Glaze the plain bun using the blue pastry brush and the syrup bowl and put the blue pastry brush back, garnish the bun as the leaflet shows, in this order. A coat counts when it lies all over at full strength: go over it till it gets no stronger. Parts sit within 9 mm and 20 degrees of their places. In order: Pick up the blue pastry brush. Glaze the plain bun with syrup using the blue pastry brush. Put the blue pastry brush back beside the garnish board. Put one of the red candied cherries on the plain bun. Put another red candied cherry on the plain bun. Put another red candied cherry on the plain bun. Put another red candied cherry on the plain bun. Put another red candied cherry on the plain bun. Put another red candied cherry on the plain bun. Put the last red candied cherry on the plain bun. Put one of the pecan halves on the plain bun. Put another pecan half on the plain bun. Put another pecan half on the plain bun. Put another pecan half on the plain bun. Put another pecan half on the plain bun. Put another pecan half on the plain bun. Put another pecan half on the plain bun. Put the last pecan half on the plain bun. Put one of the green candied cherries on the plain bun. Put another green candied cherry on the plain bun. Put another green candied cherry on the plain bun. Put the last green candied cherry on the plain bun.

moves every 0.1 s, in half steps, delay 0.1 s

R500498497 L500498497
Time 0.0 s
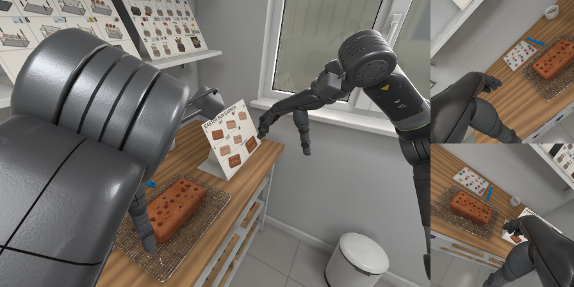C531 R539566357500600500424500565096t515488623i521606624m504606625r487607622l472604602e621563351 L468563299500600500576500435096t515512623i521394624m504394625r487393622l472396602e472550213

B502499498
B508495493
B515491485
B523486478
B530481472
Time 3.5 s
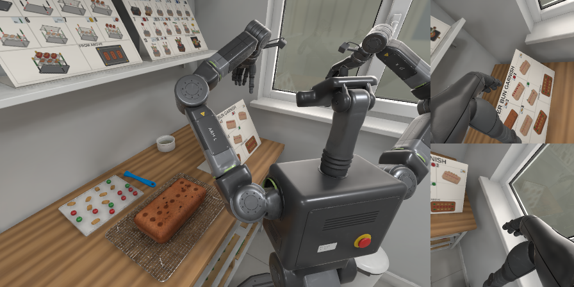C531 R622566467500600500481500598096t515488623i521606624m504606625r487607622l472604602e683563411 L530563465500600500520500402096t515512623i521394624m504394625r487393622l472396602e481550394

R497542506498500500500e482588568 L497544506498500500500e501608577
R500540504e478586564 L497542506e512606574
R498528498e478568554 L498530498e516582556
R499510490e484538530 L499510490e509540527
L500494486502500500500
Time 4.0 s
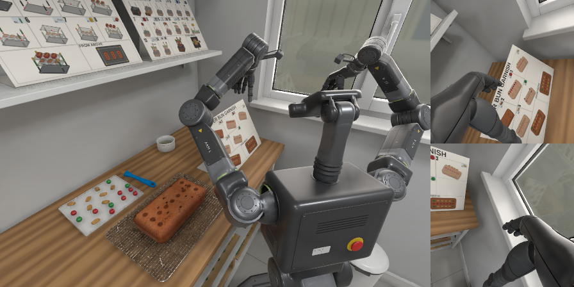C531 R622576468500600499481501598096t515488623i521606624m504606625r487607622l472604602e679582426 L530573466500600499520499402096t515512623i521394624m504394625r487393622l472396602e482574411

R499494490
hold
hold
hold
hold
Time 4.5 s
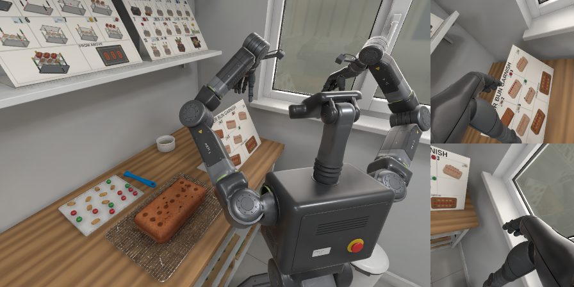C531 R623575467500600499481501598096t515488623i521606624m504606625r487607622l472604602e678583427 L530572465500600500520500402096t515512623i521394624m504394625r487393622l472396602e482574411

Li499500500m500513500r500505501
Li497500500m500539491r500528499l501515506
Li495500500m501556468r501560478l505546502
Li495500500m502546454r502558452l507563477
Lm502522460r504534448l506547454
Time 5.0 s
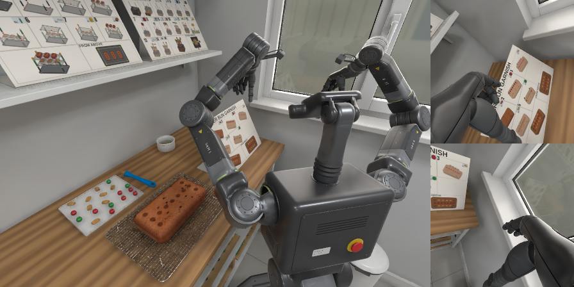C531 R623575467500600499481501598096t515488623i521606624m504606625r487607622l472604602e678583427 L530572465500600500520500402077t515512623i517395624m505444605r486441611l474429608e482574411

Ll503518458
Ll500500480
Lr500499497l501500496
Ll501500498
Lr500500499
hold
Ll500500499
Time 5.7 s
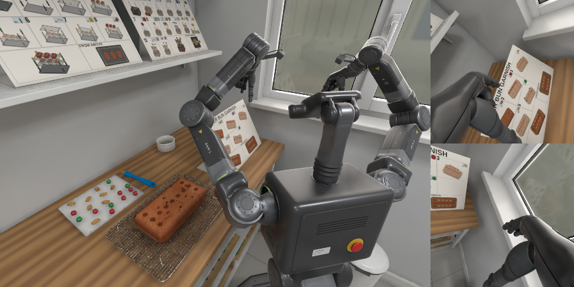C531 R623575467500600499481501598096t515488623i521606624m504606625r487607622l472604602e678583427 L530572465500600500520500402072t515512623i515395624m506456575r490460566l479461560e482574411

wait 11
L485504494500502500500t500499500i500504501e483500490
L467514490500504500500t500494502i500512502e461500475
L439526485500508500500t500488501i500517497e433506456
L417536482500510500500t500486501i500514495e416510440
L404542481500512500500t500489498i500511488e410518429
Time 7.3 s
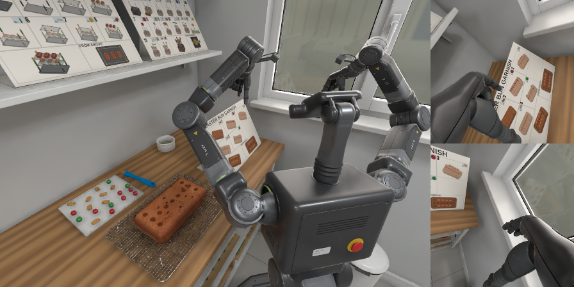C531 R623575467500600499481501598096t515488623i521606624m504606625r487607622l472604602e678583427 L524575464500600500517500401060t515506625i515407625m506456575r490460566l479461560e474575406

L404544479500512498500t500491493i501511486e415532432
L402548479500512500500t500489486i501510489
L404546481500514500500t500490484i501510494
L404544481500514500500t500489488i500502498
L404546479500512500500t501490495i501504500
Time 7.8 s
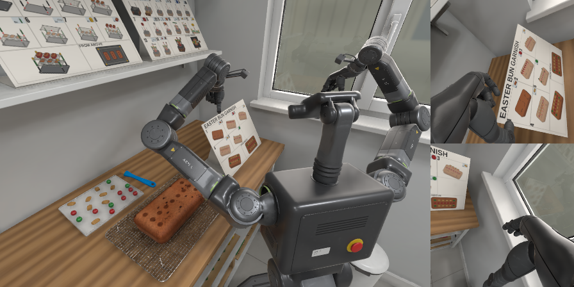C531 R622575467500600499481501598096t515488623i521606624m504606625r487607622l472604602e678583427 L498587459500600500505500400031t516487612i516426608m506456575r490460566l479461560e453585390

L404546477500512500500t500495500i501506498m500500499r500500499l500499499
L404546479500512500500t501500500i500502500r500499500
L404548481500514500500t501499499
L406548481500514500500t500498498i500502499
L406550481500514500500t501489497i502511496m500500498r500500498l501500498
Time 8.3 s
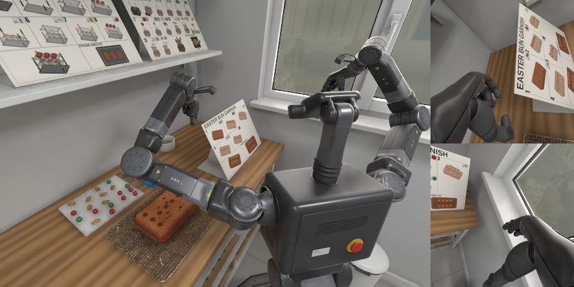C531 R622575467500600499481501598096t515488623i521606624m504606625r487607622l472604602e678583427 L473600454500600500493500400021t517479607i517430607m506456574r490459566l478461559e441599375

L408550481500514500500t500498500i500501500m500501500r500501500l501500500
L408550481500514500500t500501501i499495502m500500501
L410552481500514502500m500500502
L408554481500514502500
L410554481500516500500
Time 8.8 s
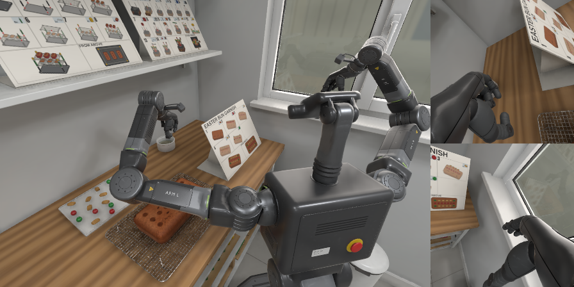C531 R622575467500600499481501598096t515488623i521606624m504606625r487607622l472604602e678583427 L448615449500600500480500402018t517476606i517430607m506456574r490460566l479461559e437608362

L412556482502516500500
L414556482502516500500
L412556482500516502500e499504494
L411558484500516502500
L415562486500514502500
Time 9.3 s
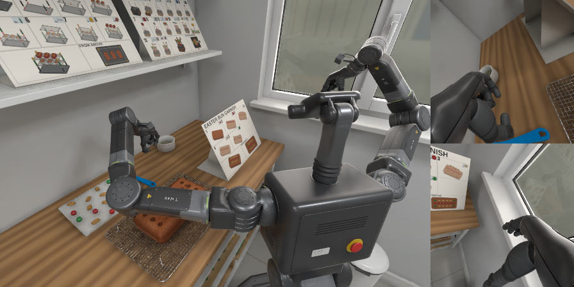C531 R622575467500600499481501598096t515488623i521606624m504606625r487607622l472604602e678583427 L424630445500600500466500406019t517476606i517429608m506456574r490460566l479461559e436612357

L423570489500514500500
L432578492500512500500
L444586498500508502500
L457592503502506502500
L471588505
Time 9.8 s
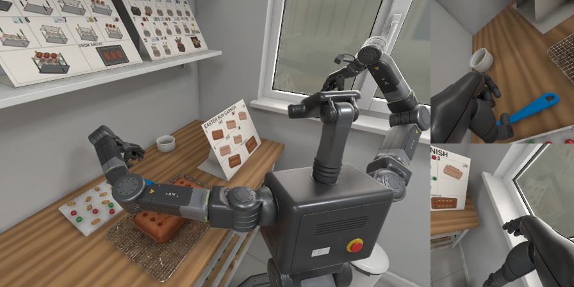C531 R622575467500600499481501598096t515488623i521606624m504606625r487607622l472604602e678583427 L404650442501600500456500410019t517476606i517429608m506456574r490460566l479461559e437616364

L483568506
L492544503500500502500
L498518502
hold
hold
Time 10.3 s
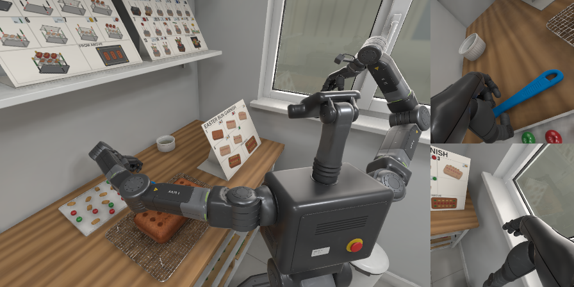C531 R622575467500600499481501598096t515488623i521606624m504606625r487607622l472604602e678583427 L399667444500600500455501411019t517476606i517429608m506456574r490460566l479461559e438621369

hold
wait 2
L504494498
L504492496
hold
hold
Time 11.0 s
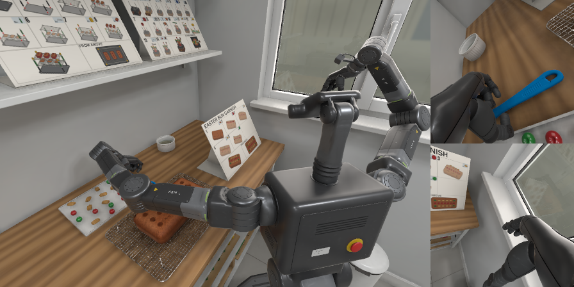C531 R622575467500600499481501598096t515488623i521606624m504606625r487607622l472604602e678583427 L399666444500600500455500411019t517476606i517429608m506456574r490460566l479461559e438621369

hold
L507518505
L509538511
L507540509e501506508
L504528502e500504502
